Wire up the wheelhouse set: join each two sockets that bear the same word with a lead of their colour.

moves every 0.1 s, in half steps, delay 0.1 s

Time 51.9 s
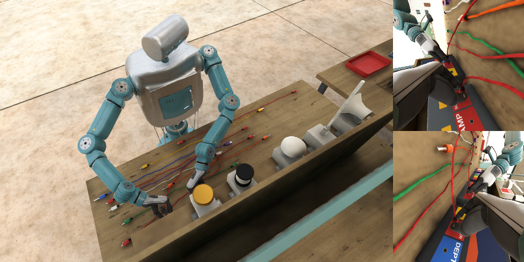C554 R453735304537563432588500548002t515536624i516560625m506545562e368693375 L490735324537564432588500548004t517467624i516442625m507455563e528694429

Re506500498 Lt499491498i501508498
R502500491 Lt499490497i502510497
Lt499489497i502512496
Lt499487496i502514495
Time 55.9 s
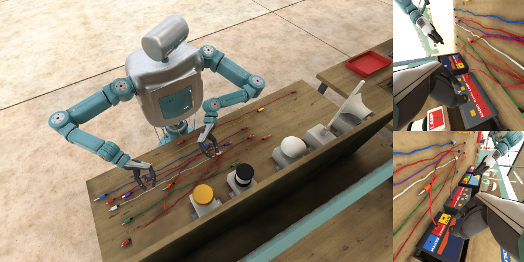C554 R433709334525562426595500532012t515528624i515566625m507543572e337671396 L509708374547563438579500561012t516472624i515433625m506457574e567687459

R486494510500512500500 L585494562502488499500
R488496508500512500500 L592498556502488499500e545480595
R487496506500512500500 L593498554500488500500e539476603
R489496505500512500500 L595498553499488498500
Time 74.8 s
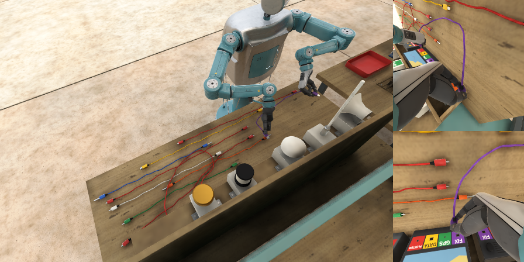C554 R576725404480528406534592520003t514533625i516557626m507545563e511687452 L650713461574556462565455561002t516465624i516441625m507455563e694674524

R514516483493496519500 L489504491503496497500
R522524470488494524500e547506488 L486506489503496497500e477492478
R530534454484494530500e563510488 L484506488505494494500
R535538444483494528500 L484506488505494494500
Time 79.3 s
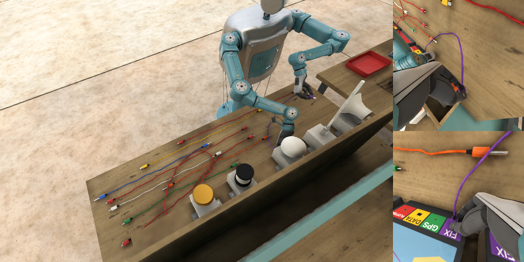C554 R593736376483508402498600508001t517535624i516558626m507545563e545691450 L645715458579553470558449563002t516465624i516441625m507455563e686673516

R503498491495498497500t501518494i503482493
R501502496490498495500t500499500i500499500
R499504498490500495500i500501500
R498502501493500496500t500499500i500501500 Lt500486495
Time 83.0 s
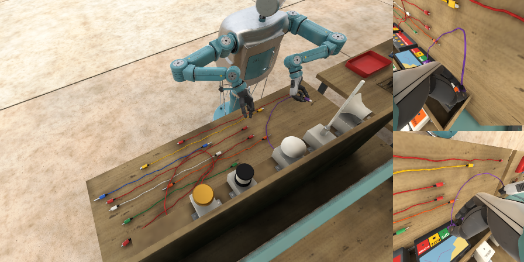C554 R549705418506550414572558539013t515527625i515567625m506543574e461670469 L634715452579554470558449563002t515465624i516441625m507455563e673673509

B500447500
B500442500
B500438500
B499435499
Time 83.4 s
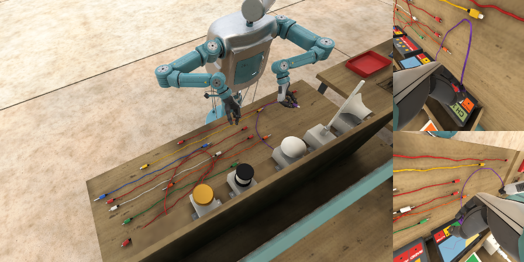C554 R528706407506550414572558539013t515527625i515567625m506543574e439670457 L613715441579554470558449563002t515465624i516441625m507455563e651673498

B499432499
B500430500
B500430500
B500431500
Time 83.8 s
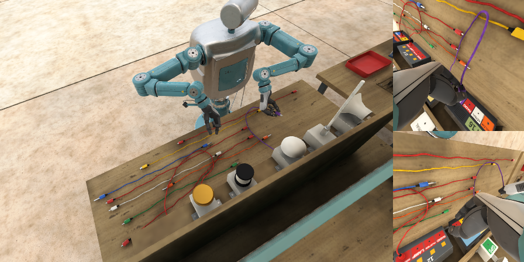C554 R501706393506550414572558539013t515527625i515567625m506543574e412670443 L586715427579553470558449563002t515465624i516441625m507455563e623673484

B500433500
B500435500
B500438500
B500443500
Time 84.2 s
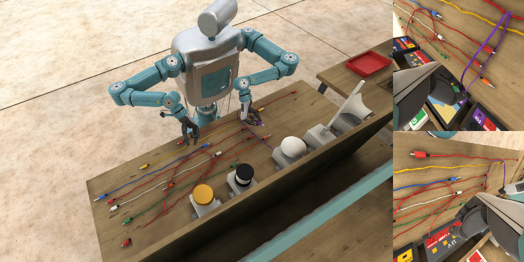C554 R474706379506550414572558539013t515527625i515567625m506543574e387670430 L560715413579553470558449563002t515465624i516441625m507455563e598673470

B500449500
B500455500
B500461500
B500469499
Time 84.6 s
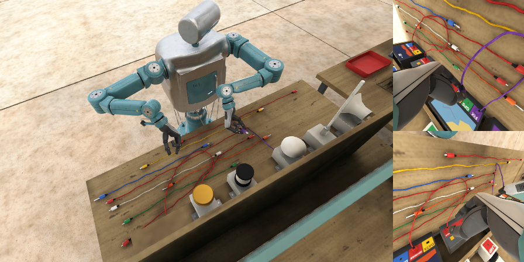C554 R455706369506550414572558539013t515527625i515567625m506543574e369670421 L541715403579553470558449563002t515465624i516441625m507455563e580673460

B500477499
B500485500
B500493501
hold
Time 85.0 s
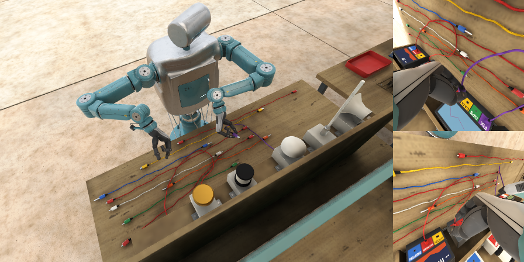C554 R447706364506550414572558539013t515527625i515567625m506543574e362670417 L532715398579553470558449563002t515465624i516441625m507455563e573673457

hold
hold
hold
L511502503503502497500
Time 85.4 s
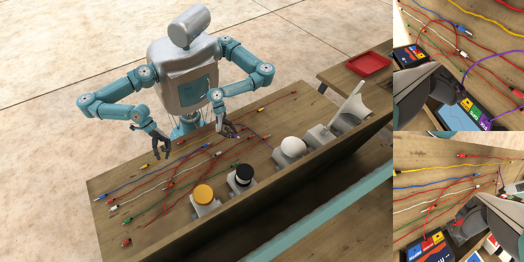C554 R447706365506550414572558539013t515527625i515567625m506543574e362670417 L533715399579554470558449563002t515465624i516441625m507455563e574673457

L527506507508504491500
L550510512514506483500
L567514515518508476500
L578518518521510473500
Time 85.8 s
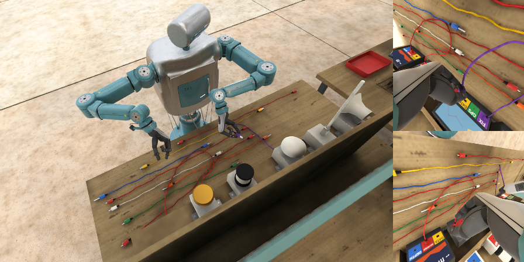C554 R447706365506550414572558539013t515527625i515567625m506543574e362670417 L540717400582549471556440557002t515465624i516441625m507455563e578672460

L583520521522510470500
L586518522522510470500
L587518520522510470500
L588520522523510472500e528486529
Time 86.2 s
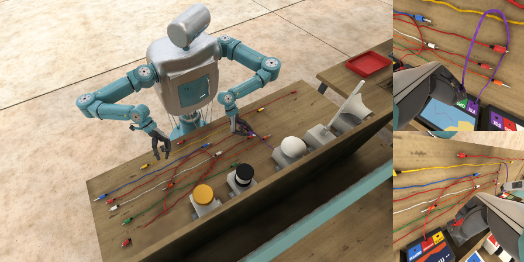C554 R447706365506550414572558539013t515527625i515567625m506543574e362670417 L559720405589535471545421542002t515465624i516441625m507455563e584670467

L590520523523510472500
L592520523522512470500
L594520522522512470500
L594522516523510472500
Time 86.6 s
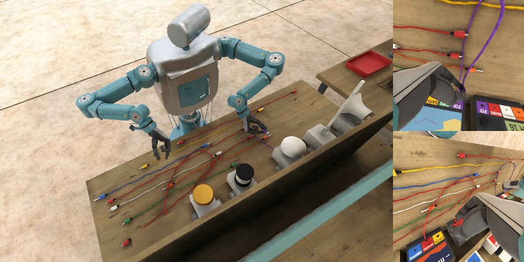C554 R447706365506550414572558539013t515527625i515567625m506543574e362670417 L578724410592521468529407524002t515465624i516441625m507455563e590668474

L592524506521510473500
L586530489520508475500
L582534474518508478500
L573534459515506481500
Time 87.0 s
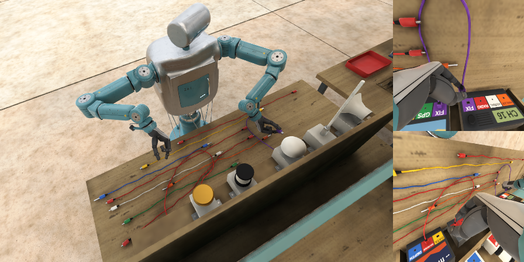C554 R447706365506550414572558539013t515527625i515567625m506543574e362670417 L598729409593508464512401508002t515465624i516441625m507455563e592670476

L564532456511506486500e482516476
L545526464506504492500
L528516475503502495500
L513508488
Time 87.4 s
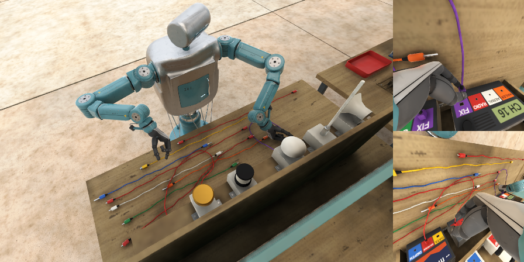C554 R447706364506550414572558539013t515527625i515567625m506543574e362670417 L610735401592502461502400500002t515465624i516441625m507455563e589674472

L503502495
hold
hold
L502500493500502500500
L506500486
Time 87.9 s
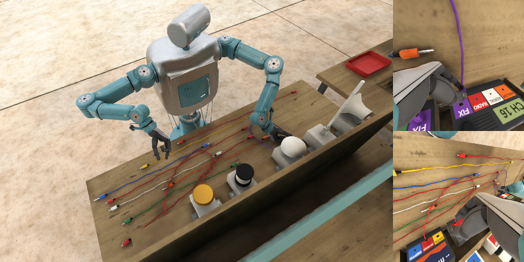C554 R447706365506550414572558539013t515527625i515567625m506543574e362670417 L611736400592502461502400500002t515465624i516441625m507455563e589674472

L511500474501502502500
L513502467501504502500
L515502466
L514500471
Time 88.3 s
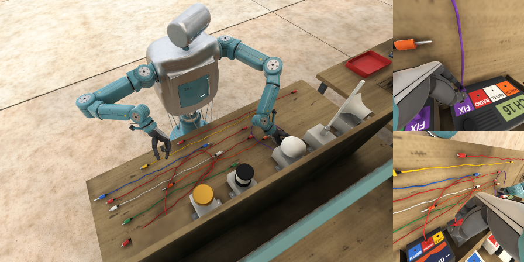C554 R447706365506550414572558539013t515527625i515567625m506543574e362670417 L613736394591502459503400500002t515465624i516441625m507455563e586675469

L512498476
L509498481
L507500488
L505498490500502500500
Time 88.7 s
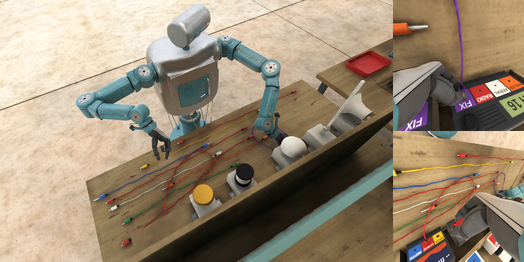C554 R447706365506550414572558538013t515527625i515567625m506543574e362670417 L616736390591503459503400500002t516465624i516441625m507455563e584676467

hold
L503498495
hold
hold
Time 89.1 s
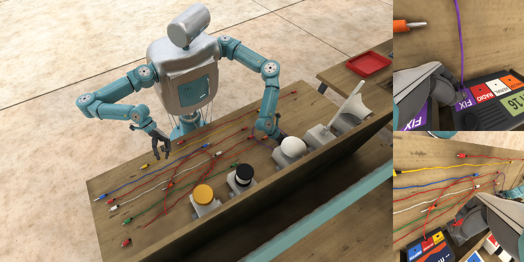C554 R447705365506550414572558538013t515527625i515567625m506543574e362670417 L616736390591503459503400499002t516465624i516441625m507455563e584676467

L503498495502500501500t501483494i503518493
L502496493505500503500t503473488i506527487m500500501
L503496491505500503500t503470486i506530485
L507496489
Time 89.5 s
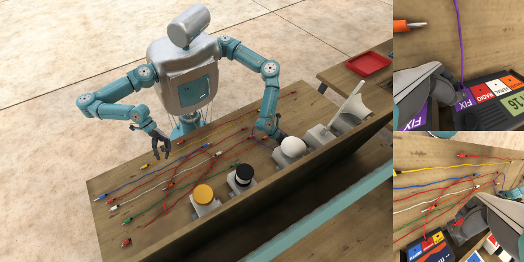C554 R447705365506550414572558538013t515527625i515567625m506543574e362670417 L616736389591505459504400497001t517464624i516441625m507455563e583676466

L509496487502502501500i506531484
L508496485504502501500m500500499
L509496483502502501500
L511494482502502501500
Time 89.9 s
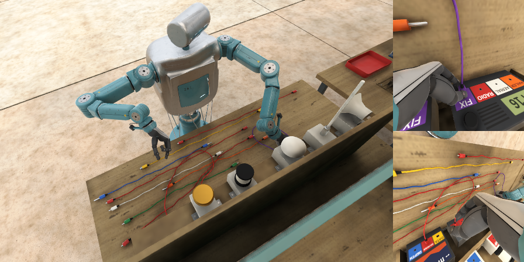C554 R447705365506550414572558538013t515527625i515567625m506543574e362670417 L616736389591507459505400494001t518464623i517441625m507455563e582676465

L511494482502500501500
L509494483502500501500
hold
L510494485
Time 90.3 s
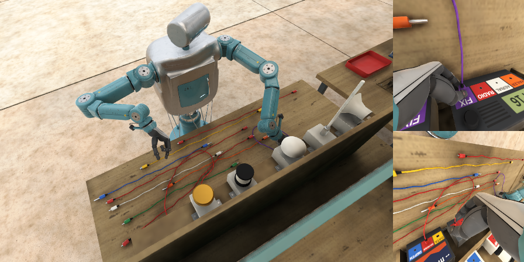C554 R447705365506550414572558538013t515527625i515567625m506543574e362670417 L617736388591510460507401491000t519463623i517440625m507455562e581676464

hold
hold
L508498491494502495500t500485495i502517494
L505500496490502495500t499500500i500501500
L502502499488502495500t500501500i500499500
